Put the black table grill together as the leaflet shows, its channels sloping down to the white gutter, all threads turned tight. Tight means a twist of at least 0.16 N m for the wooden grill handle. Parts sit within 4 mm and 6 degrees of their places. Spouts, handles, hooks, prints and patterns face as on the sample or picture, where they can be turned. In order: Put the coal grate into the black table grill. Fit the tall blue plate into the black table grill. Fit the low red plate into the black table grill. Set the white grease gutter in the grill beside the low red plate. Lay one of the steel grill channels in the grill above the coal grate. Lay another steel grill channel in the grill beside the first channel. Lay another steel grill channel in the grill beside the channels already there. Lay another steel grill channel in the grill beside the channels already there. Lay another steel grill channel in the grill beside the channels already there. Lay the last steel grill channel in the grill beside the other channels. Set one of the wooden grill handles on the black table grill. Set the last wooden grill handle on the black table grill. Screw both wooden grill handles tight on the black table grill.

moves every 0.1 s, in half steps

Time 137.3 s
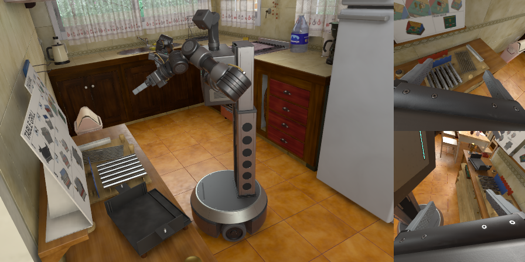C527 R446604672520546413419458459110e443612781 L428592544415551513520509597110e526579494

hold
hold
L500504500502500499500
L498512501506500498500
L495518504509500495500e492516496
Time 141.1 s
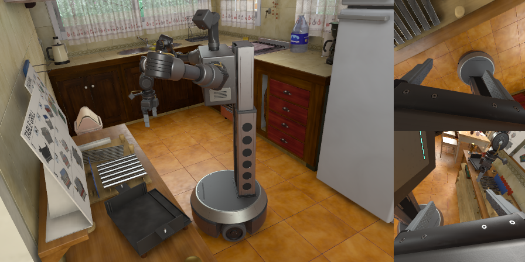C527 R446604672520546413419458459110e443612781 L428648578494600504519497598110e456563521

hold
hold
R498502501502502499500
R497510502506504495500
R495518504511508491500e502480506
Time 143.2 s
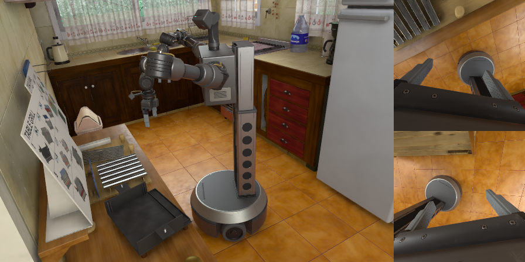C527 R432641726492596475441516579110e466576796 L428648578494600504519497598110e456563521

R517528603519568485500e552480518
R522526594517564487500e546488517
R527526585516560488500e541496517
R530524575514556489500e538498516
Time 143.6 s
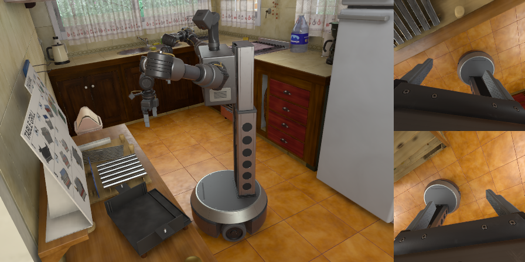C527 R437647746493599489484509598110e477574801 L428647578494600504519497598110e456563521

R532522568513552490500e537500515
R530522558510544493500e534502512
R529520548507540492500e531504511
R526516540507534492500e522504509
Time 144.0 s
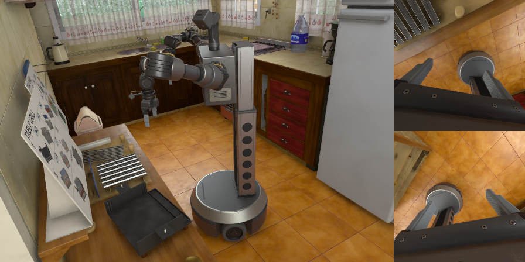C527 R443651758497600497517504598110e485575804 L428647578494600504519497598110e456563521

R522514531505526494500e516504505
R517512522505520496500e514504505
R514508515503514498500e510502503 L500500500
R509504508502508499500
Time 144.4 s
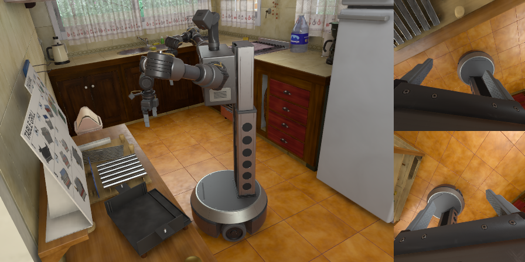C527 R447654762500600500530501595110e488576805 L428647578494600504519497598110e456563521

R502502503502504499500
hold
hold
hold
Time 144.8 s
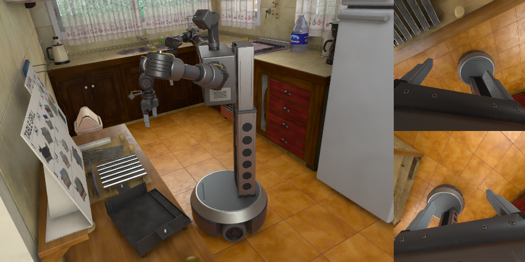C527 R447654762500600500531500595110e488575805 L428648578494600504519497598110e456563521

hold
B499500504
B498500510
B497500518
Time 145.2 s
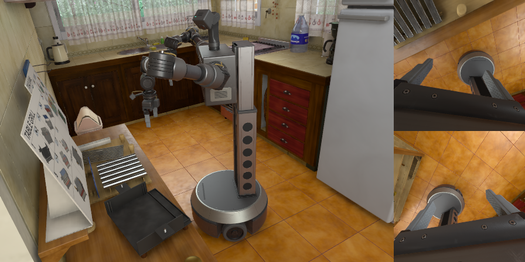C527 R445654761500600500529500596110e486575804 L430648576494600504517497598110e458563521

B496500525
B495500531
L502500499 B493500537
R499500498 L502500499 B492500544
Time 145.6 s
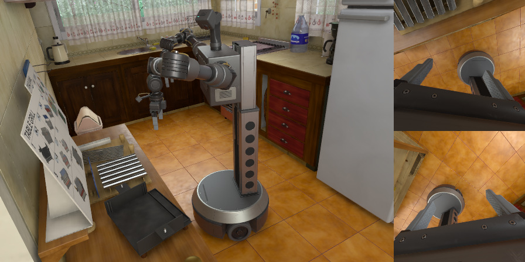C527 R437654752500600500520500598110e475575800 L441648567494600503507497600110e472563515

B491500551
R500498497 B490499556
L502500499 B489499560
B489499565
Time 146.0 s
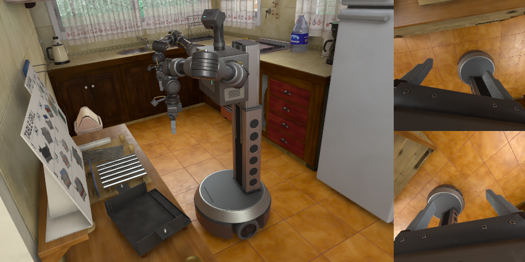C527 R425654733500600500502500600110e454575788 L462648552494600502490497599110e501563507

B488499569
L502500499 B487499573
B486499576
B486499579
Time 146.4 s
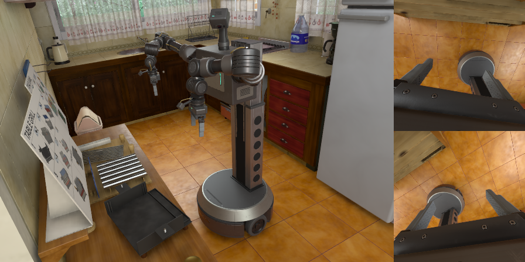C527 R415654708500600500479500598110e432575769 L492648540493600501467497594110e539563505

B486499581
B486499582
R500500500 B485499582
R500500500 B485499583
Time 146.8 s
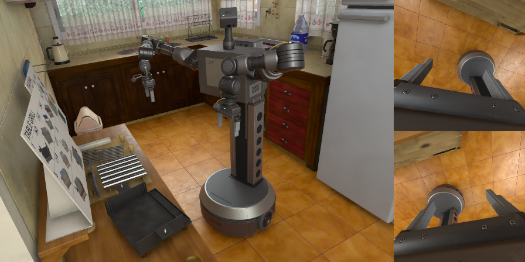C527 R411654678500600500455500589110e412575741 L528648535493600499445497583110e582563512

B485499583
B486499581
B486499580
B486499578
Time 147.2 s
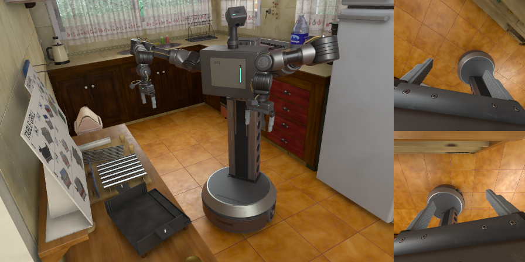C527 R414654648500600500435500576110e399575709 L563648538494600497426497567110e622563531

B487499574
B488499570
B488499566
B489499561
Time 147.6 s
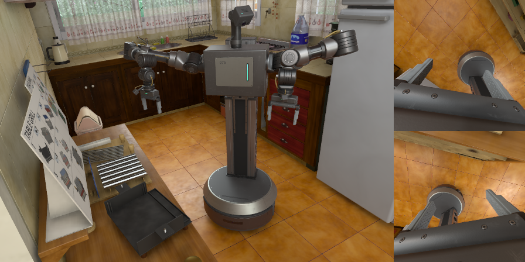C527 R423654625500600500420500560110e396575680 L592648549494600496413497550110e651563554

B490499557
B491499551
R498500501 L499500498 B492499545
B493499540
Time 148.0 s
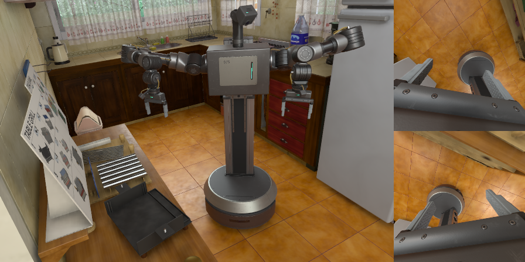C527 R432654609500600500412500547110e397575659 L610648559495600495407497536110e669563575

L497498500 B494499534
B495499527
B497499519
R498500501 B498499513
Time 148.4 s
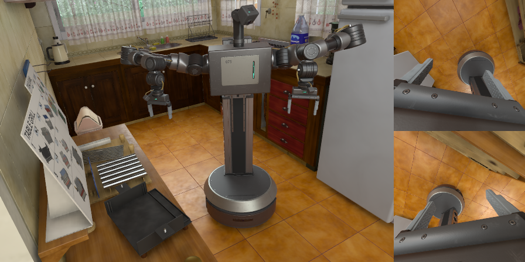C527 R437654602500600500409500540110e399575647 L619647566495600495404497529110e678563587

R498500501 L497500500
B503499502
B509499500
L500502497 B516499500
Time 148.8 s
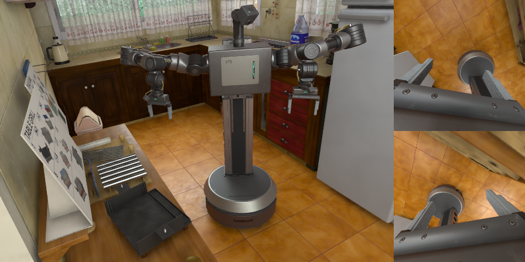C527 R437654600500600500408500540110e399575645 L618647564495600494404497529110e678563587

B524499501
B532500503
B539500504
B545500502
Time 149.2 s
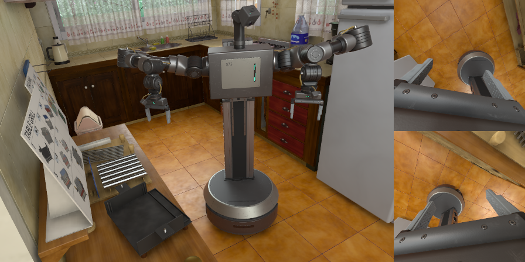C527 R436654586500600500409500541110e398575633 L617648548495600495404497529110e676563573

B551500501
R499502498 B555500501
B559500501
B564500500
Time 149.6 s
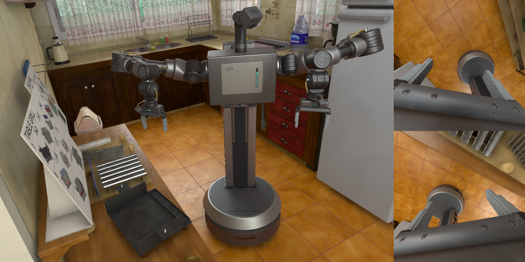C527 R433654561500600500409500541110e396575610 L614647523495600495405497530110e674563548

B567500500
B568500499
B570501499
B570501499
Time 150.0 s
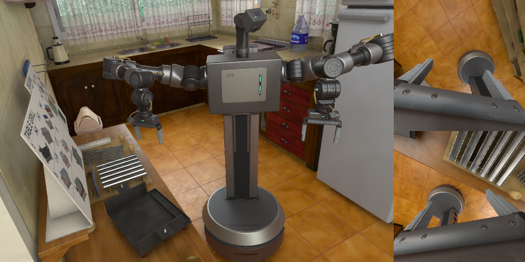C527 R431654531500600500409500542110e393575581 L612648492495600495405497530110e671563517

B571501497
B569500496
B567500496
B564500497
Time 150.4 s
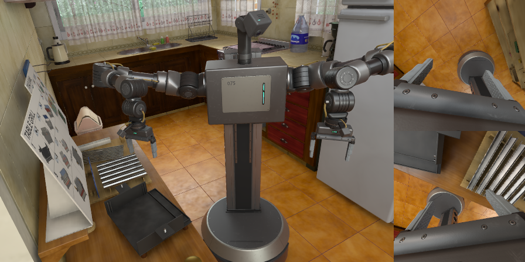C527 R428654502500600500410500543110e391575552 L608648461495600495405497531110e668563486

B560500497
B556500497
B552500498
B546500498
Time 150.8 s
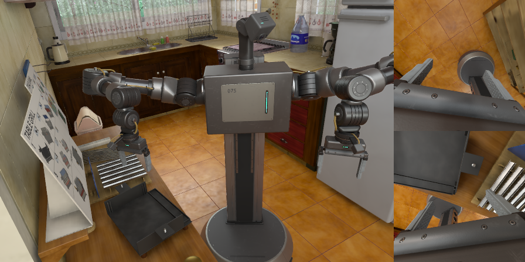C527 R425654479500600500410500543110e388575528 L605648437495600495405497532110e665563460

B539500498
B533500498
B525500498
B518500499
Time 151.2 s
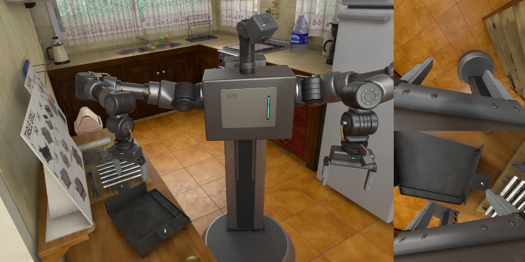C527 R423654466500600500410500544110e387575514 L603648423495600495405497532110e663563444

B511500499
B504500498
B500500491
B499500479
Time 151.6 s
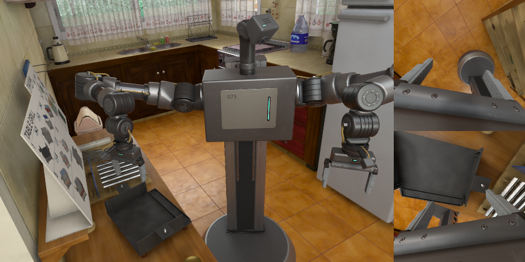C527 R422654467500600500411500545110e386575512 L602648421495600495406497534110e662563441

L497498500 B500500465
B500500453
R496502501 L496500498 B500500443
B500500437
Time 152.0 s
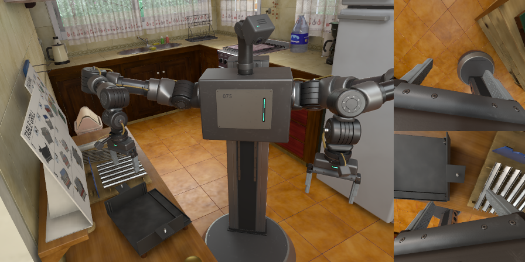C527 R413654486500600500419500558110e385576534 L583648413494600496412497547110e649563426

L500498503 B500500431
B500500427
R501500502 L498500501500502500500 B500500425
B500500426
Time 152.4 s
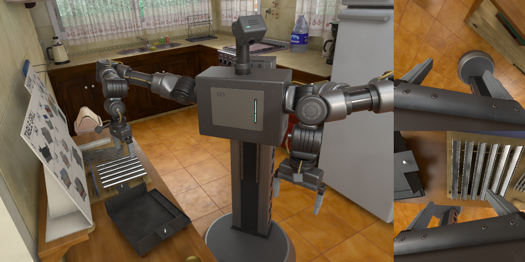C527 R406654517500600500434500575110e389576569 L555648407494600497425497566110e622563405

L500500500 B500500429
B500500435
B500500442
B499500452
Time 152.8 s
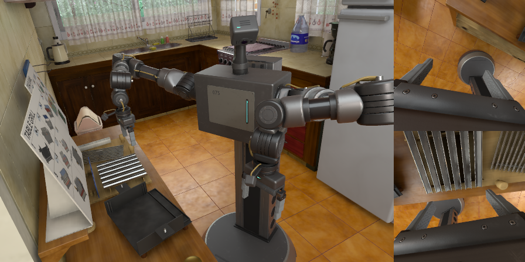C527 R405654543500600500449500586110e399576600 L531648408493600499440497580110e595563392

R500498497 B499500464
L503500500 B500500476
R500498497 L504500499500498500500 B500500488
R499500496
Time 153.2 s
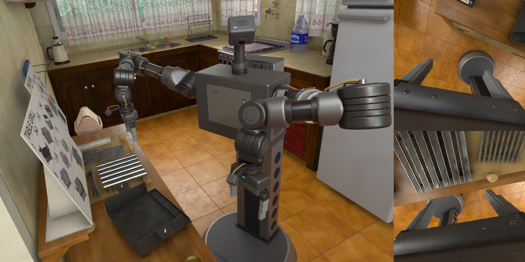C527 R406654552500600500455500589110e405576611 L523648409494600499444497583110e583563389

R500500497
hold
hold
hold
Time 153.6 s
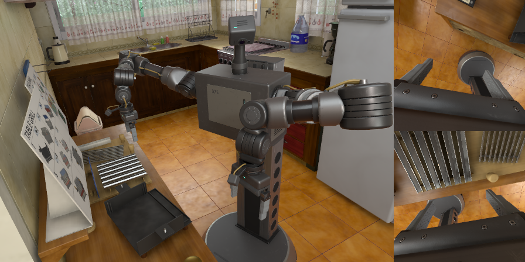C527 R406654552500600500454500589110e405576611 L524648409493600499444497583110e584563389

R491520502500500500460
R481540505500500500460
R470562508500502500460
R465576510500502500460e490554503
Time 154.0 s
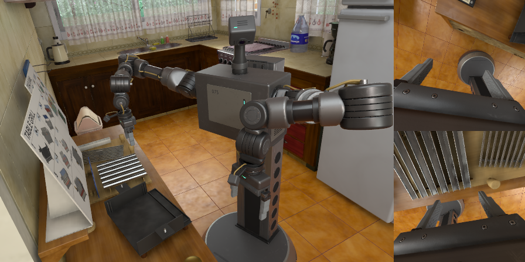C527 R402664552500600500455500589073e404580611 L524648409493600499444497583110e584563389

R461580512500502500460e491562505
R464576512498502501462e496556508
R472562509e498538504
R481542505e498520497
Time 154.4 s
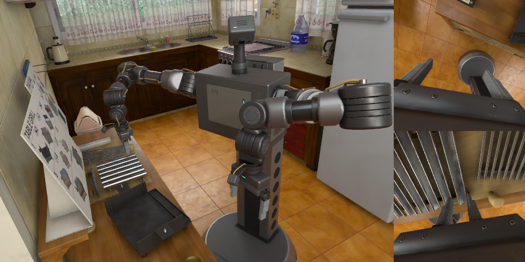C527 R395678555500600500456500590028e402590611 L524648409493600499444497583110e584563389

R490520503
hold
R500500500
hold
R500502500
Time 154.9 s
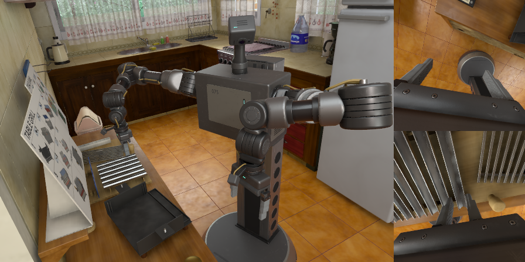C527 R394680555500600500456500590028e402592611 L524648409493600499444497583110e584563389

R500508500
R500516500
R500524500e497514500
R500530500e497520492
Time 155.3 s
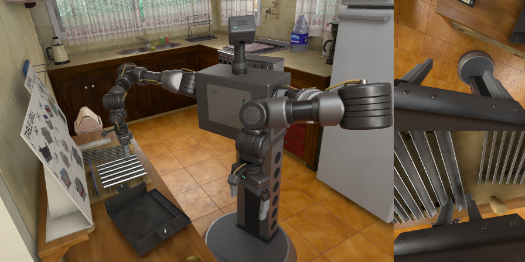C527 R394683555500600500456500590028e402593611 L524648409493600499444497583110e584563389

R501532502e497518492
R501528502500500500500e497512500
R507516502
R514506505
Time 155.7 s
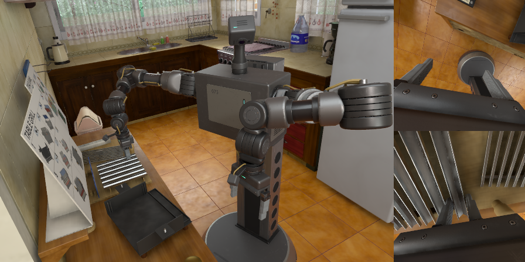C527 R394689555500600500456500590028e401596610 L524648409493600499444497583110e584563389

R518500507
R517500509
R524500512
R529500515500500497500
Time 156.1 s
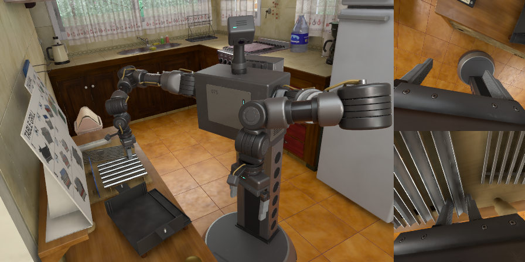C527 R397689556499600500456500590028e402596612 L523648409494600499444497583110e584563389

R533500517
R532500518
R528500516
R523500513
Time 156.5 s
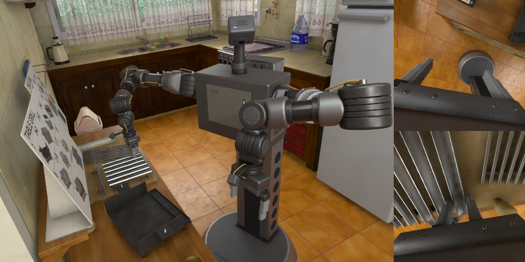C527 R402689559499600499456500590028e404598615 L524648409493600499444497583110e584563389

R520500510
R519500508
R516500508
hold
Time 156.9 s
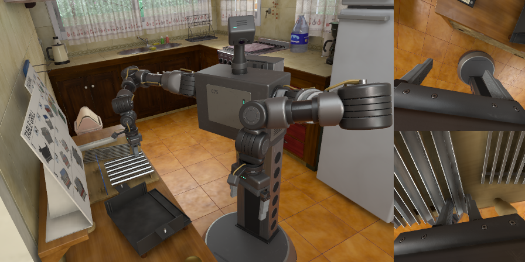C527 R404689560499600499456500590028e405598616 L524648409493600499444497583110e584563389

hold
R501488502500500497500
R496474498499500498504
R495464496
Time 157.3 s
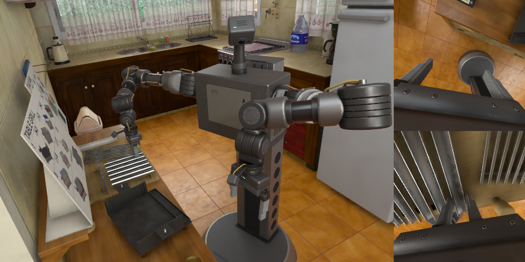C527 R404686560500600499456501590028e405598617 L524648409493600499444497583110e583563389

R493462498498502501500
R477462503495504504500
R456462509493506508500
R431476522493512513500
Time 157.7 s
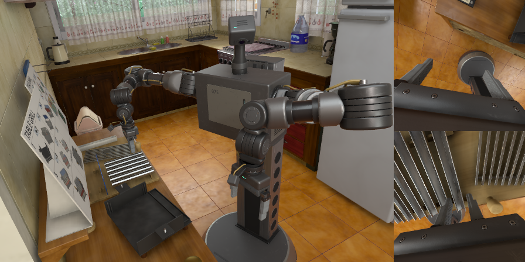C527 R399678560497600496458503591032e408598621 L524648409493600499444497583110e583563389

R411494536492516519500
R399502545493518523500
R398502551496518524500
R402502553496518524500
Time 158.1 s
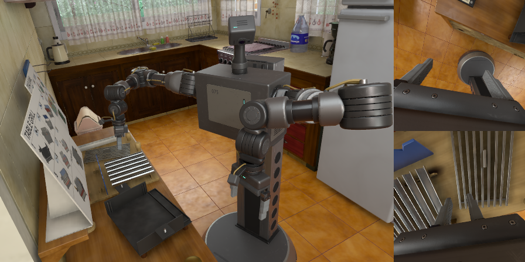C527 R379677569482598492469502595032e415602629 L524648409493600499444497583110e584563389

R406502552497516522500
R422504543497514520500
R444506528498510514500
R469504516
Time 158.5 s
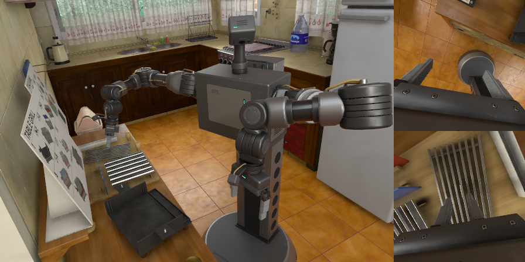C527 R363678578469595492479501598032e418604632 L524647409493600499444497583110e584563389

R489500506
hold
hold
R494522499500500503500
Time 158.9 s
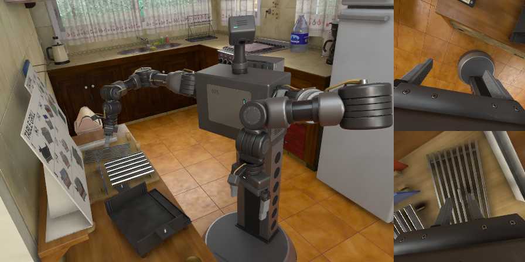C527 R361679578467594492479501598032e418604632 L524648409493600499444497583110e584563389

R489544499501500504500
R489548499
R490536497
R496520498
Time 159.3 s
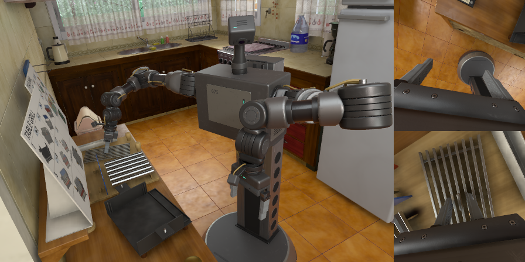C527 R359688578466594493479500598032e416603630 L524648409493600499444497583110e584563389

R500506500
hold
R500500500500500500468
hold
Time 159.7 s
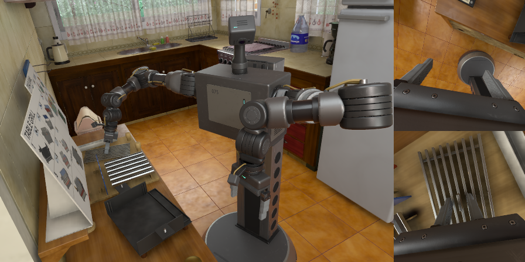C527 R359688578466594493479500598031e416603630 L524648409493600499444497583110e584563389

hold
hold
hold
hold
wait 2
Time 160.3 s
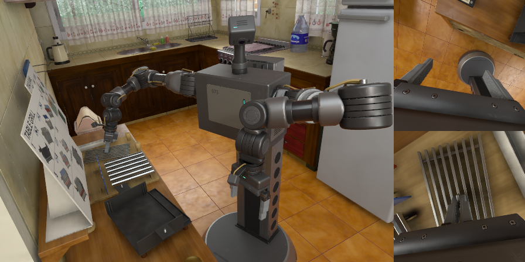C527 R359688578466594493479500598005e416603630 L524648409493600499444497583110e584563389

R502476499498498501500
R504450495500496503500
R507420482496488505500
R515400471495480506500
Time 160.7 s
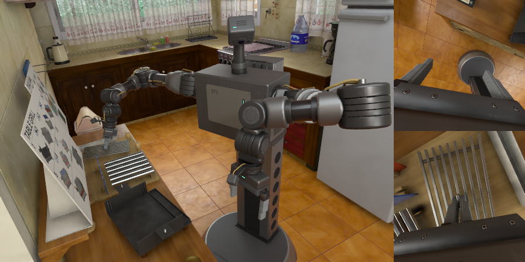C527 R359680577465593490475501597005e418603632 L523647409494600499444497583110e584563389

R523402455493472508500
R528418441495466506500
R532442427498462504500
R539460417500462503500
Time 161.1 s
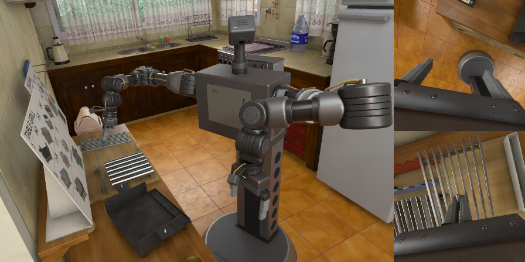C527 R365663565466592479453502588005e418602632 L524647409493600499444497583110e584563389

R543474411501462502500
R546482412501462502500
R547484411502462499500
R547486413502464499500
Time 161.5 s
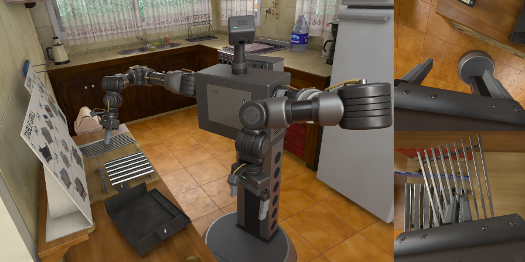C527 R375660547472592472431501572005e410598624 L524648409493600499444497583110e584563389

R547486413503462500500
R547486413503462500500e463470442
R547486413502462499500e464466437
R546486412500464500500e466468433
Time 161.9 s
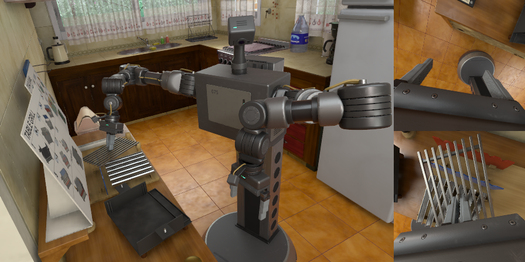C527 R384658528481593467413500550005e402592611 L524648409494600499444497583110e584563389

R547488413501464502500e467472427
R548486415503462500500e469472420
R548486415502462499500e474472417
R548488415502464499500e477474417
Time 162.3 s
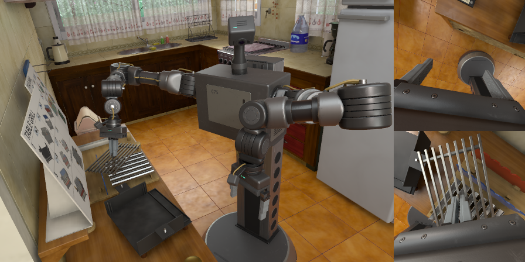C527 R394656510491593465403500525005e395586594 L524648409494600499444497583110e584563389

R547486416501464502500e481476413
R543486419501464502500e485478415
R536488435502472499500e492480428
R526490455502480499500
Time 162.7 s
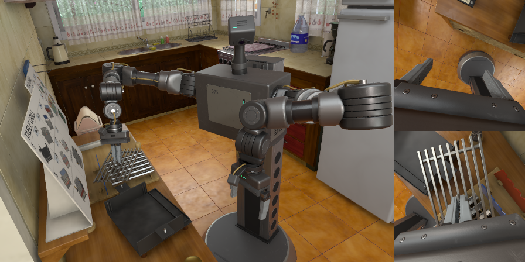C527 R403655493499594466400499500005e392581576 L524648409493600499444497583110e584563389

R514494479500490500500
R505494494
hold
hold
